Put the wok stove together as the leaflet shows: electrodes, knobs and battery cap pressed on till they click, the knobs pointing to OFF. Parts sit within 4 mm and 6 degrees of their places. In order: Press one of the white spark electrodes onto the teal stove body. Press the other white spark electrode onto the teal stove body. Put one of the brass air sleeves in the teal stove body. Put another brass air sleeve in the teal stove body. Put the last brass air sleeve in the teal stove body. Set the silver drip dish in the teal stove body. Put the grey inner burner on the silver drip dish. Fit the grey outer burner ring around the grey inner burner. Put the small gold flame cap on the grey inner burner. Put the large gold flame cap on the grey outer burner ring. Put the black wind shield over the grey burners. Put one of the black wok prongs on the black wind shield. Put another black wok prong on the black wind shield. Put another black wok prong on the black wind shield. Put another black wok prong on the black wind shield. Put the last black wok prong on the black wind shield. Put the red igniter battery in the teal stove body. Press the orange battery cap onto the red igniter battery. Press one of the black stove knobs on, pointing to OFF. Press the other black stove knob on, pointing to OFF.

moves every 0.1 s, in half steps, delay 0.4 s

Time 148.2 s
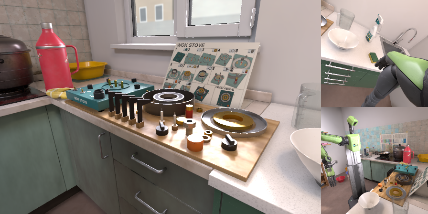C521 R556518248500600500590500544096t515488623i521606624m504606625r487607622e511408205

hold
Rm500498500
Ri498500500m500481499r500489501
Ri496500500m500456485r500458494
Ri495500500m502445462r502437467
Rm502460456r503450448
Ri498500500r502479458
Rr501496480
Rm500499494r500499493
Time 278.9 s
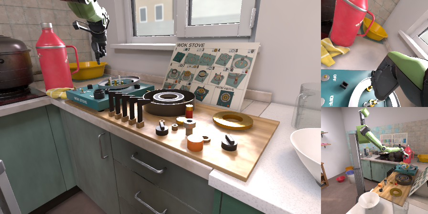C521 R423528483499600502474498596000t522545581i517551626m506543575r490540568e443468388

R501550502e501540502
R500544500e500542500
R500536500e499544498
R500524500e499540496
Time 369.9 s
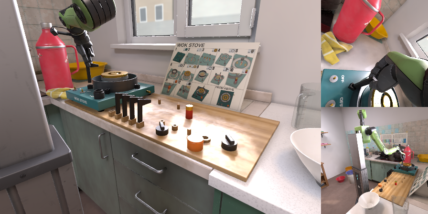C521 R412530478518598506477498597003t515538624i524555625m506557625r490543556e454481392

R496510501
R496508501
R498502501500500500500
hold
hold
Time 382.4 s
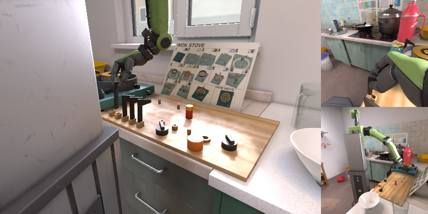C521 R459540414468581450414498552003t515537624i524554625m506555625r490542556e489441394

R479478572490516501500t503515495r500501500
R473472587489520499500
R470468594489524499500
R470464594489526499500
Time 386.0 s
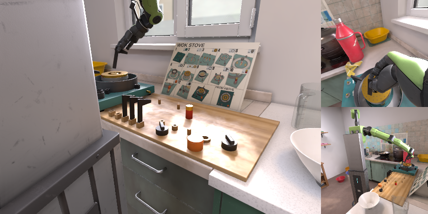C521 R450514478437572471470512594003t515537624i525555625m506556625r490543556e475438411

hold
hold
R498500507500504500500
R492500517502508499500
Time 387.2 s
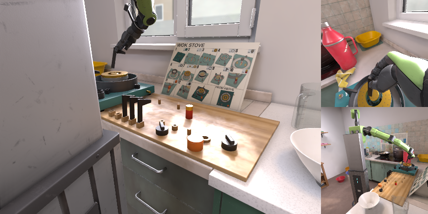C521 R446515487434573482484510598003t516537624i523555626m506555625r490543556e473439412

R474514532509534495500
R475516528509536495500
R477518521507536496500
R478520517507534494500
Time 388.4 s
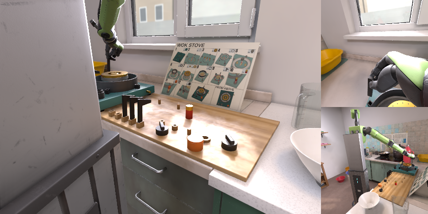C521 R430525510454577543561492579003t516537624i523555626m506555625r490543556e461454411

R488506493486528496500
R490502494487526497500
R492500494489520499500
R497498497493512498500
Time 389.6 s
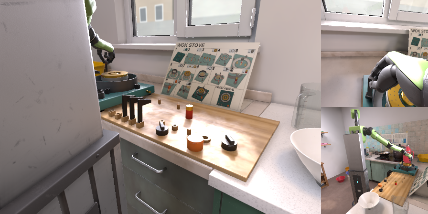C521 R425530508482588544590497543003t516537624i523555626m506555625r490543556e436460413

hold
hold
hold
hold
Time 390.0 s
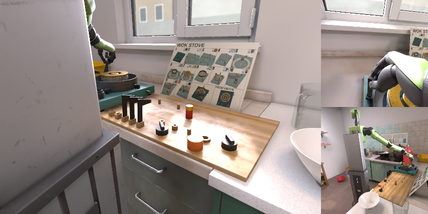C521 R425530510482588543590497544003t516537624i523555626m506556625r490543556e434459414

Ri499492498
hold
hold
hold
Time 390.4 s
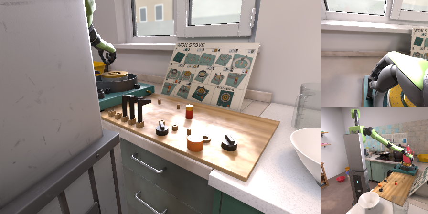C521 R426531510481588543589498545003t515537624i523555626m506556625r490543556e434459414

hold
R499502498501500502500
R499504498
R500506500501498502500
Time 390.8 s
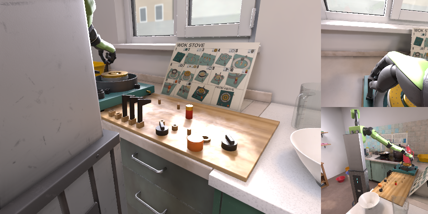C521 R426531510481588543589498545003t515537624i524555626m506556625r490543556e435459414

R500504500501498502500
R502504499
R502504499
R500506500501498502500
R498508499499498502500
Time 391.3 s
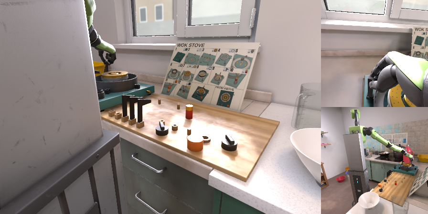C521 R426532510480588543589498545003t515537624i524555626m506556625r490543556e434460414

R498508499499498502500
R499508498
R499508498501498502500
R498510499499496502500
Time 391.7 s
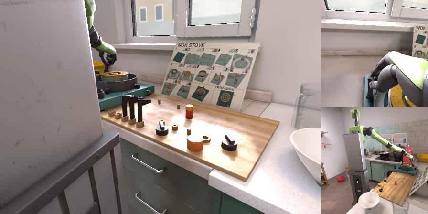C521 R426533510478587543589499546003t515537624i524555626m506556625r490543556e434460414

R498510499
R497508497499498502500
R497506497
R499504498501498502500
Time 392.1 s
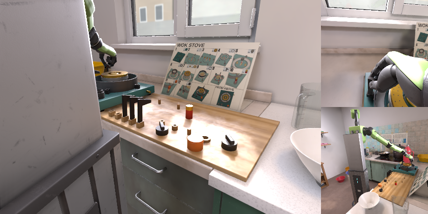C521 R426535510476587542588501548003t515537624i524555626m506556625r490543556e432460414

hold
R499502498
hold
hold
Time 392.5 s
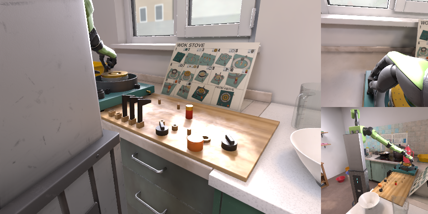C521 R425537510474587541587503549003t515537624i524555626m506556625r490543556e430459414

R502498499500500500500t501507498i499496499m500497499
R502494501502500499500t500499500i500499500m500499500
R502494501502500499500t500499500i500502500m500501500
Rt500498500i500503500m500503500
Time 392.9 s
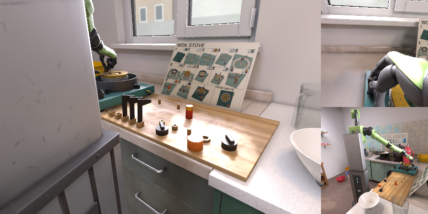C521 R425537510473587542587503550003t515537624i524555626m506556625r490543556e430459414

R500492500500504500500t500497500i500504500m500504500
R499486498500508500500t500501500i500499500m500500499
R500474500502514499500t500495500i500508500m500505500r500498504
R503466503503514497500t501496500i500507499r500499505
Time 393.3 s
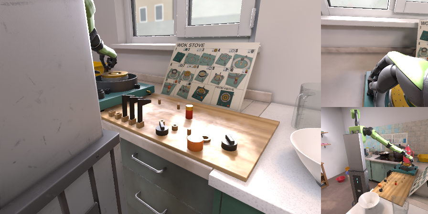C521 R426537510474587542587502550007t514535625i524556626m506557626r490543556e432460413

R509468504510498497500i500506499r500499505
R513478503515480496500r500499505
R515488496514468498500r500499504
R516494491512466499500r500499504
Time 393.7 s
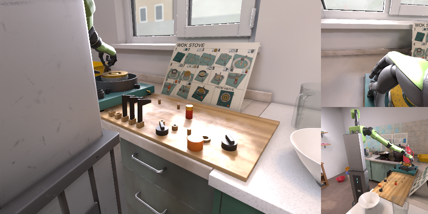C521 R426533510478586545590501543014t514532625i524561626m507561625r490542558e433460413

R519498486508464500500i500499500
R521500486507464502500
R526502482503464503500
R532502481499464502500
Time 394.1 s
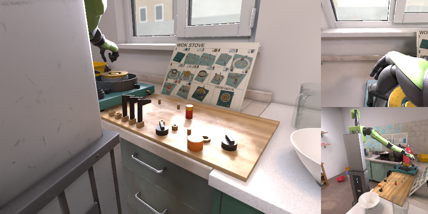C521 R428528510472582550582494556020t515530625i524564626m507564626r490541564e446460411

R533502478495464504500
R533504476493464504500
R532506474490464503500
R531506470490464503500
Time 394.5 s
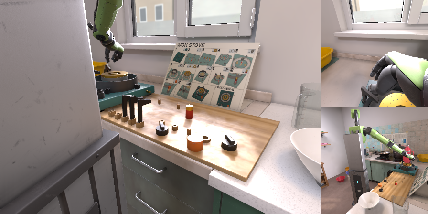C521 R432528507460580545567492574019t515529625i524564626m507564626r490541566e461455410

R530504467490464503500
R529504463490464503500
R526502461492468502500
R525500464492472502500
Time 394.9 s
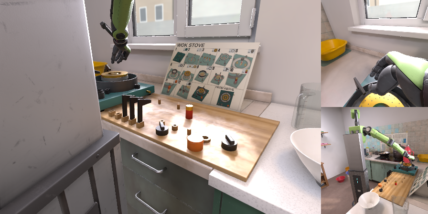C521 R440529500447581526541498591019t515529625i524563625m507564626r490541566e470448409

R519498472494478502500
R512498482496486501500
R504498491
hold
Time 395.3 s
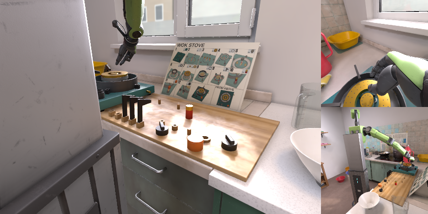C521 R446530492442581506517505598019t515529625i524563625m507564626r490541566e473445409

hold
hold
B500500505
B500500516
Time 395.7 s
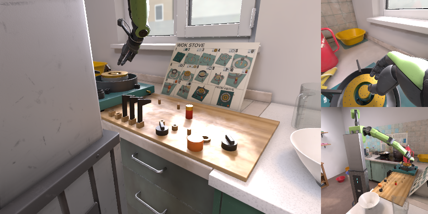C521 R448530488441581500508507599019t515529625i524563625m507564626r490541566e475444408

B500500527
B500500526
B500500514
hold
hold
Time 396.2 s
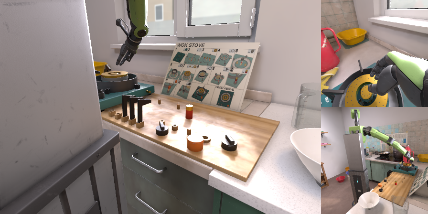C521 R446530488441581499507507599019t515529625i524563625m507564626r490541566e473444409

R506500492500496500500 B500500500
R510504483498490501500
R515506467496482501500
R526508451496474501500
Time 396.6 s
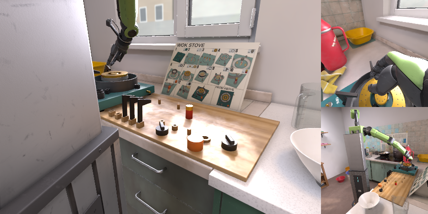C521 R435530489441581495502507600019t515529625i524563625m507564626r490541566e467444411

R534508438496468501500
R538506429496464501500
R540506422496464501500
R539508416497464503500
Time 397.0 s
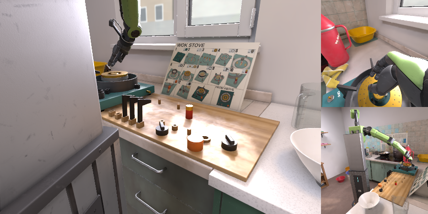C521 R437531485441580490494508599019t515529625i524563625m507564626r490541566e468445410

R538512412499464502500
R538516406501464502500
R537518404501466504500
R535516405503468503500
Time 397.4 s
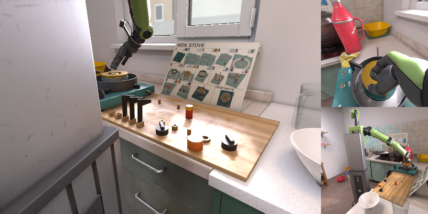C521 R445533470446580473469511594019t515529625i524563625m507564626r490541566e472445407

R535512405503468503500
R537510402505468503500
R532512401505470503500
R528514401505474503500
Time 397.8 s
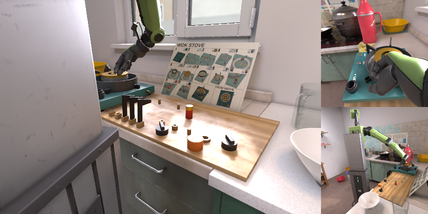C521 R454536449453579460445509583019t515529625i524563625m507564626r490541566e478446402

R519514407507478504500
R512516418507484504500
R506512440504490501500
R502506464502494499500
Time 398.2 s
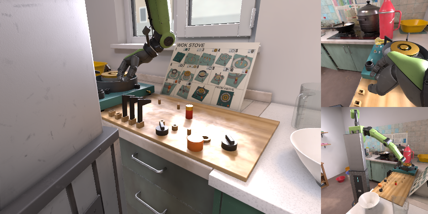C521 R462540428462580453427505568019t515529625i524563625m507564626r490541566e485445395

R498502484
hold
hold
hold
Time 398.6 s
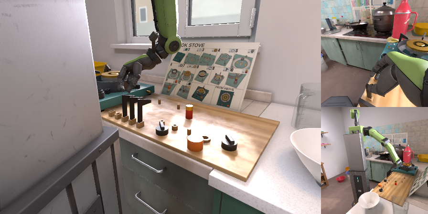C521 R466543410466581453419500559019t515529625i524563625m507564626r490541566e491444388

hold
hold
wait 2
R501506502502502501500
R503514503502506501500
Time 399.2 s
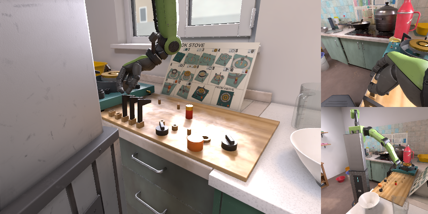C521 R465543408466581453418500558019t515529625i524563625m507564626r490541566e491443388

R504522501502512499500
R504528499502516499500t500505500i500495500m500495500
R502524499500514500500t500506500m500494500
R500516500500510500500t500506500i500494500m500494500
R500510500t500506500i500494500m500494500
